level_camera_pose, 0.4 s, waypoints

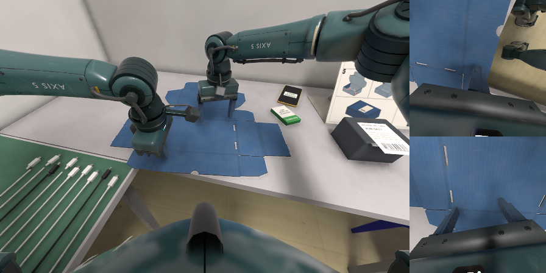R 38 323 421, -1 100 -1, -98 -1 -21, 90. L -108 323 259, 1 99 11, -13 11 -99, 0. Base. Head 0 45. Camera 365, 0 71 71, 100 0 0
R509581355499600499402499479090 L473581315501599511487511401000 B500500500 E500500

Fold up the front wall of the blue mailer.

R510581355 L494582304500600502493502400000
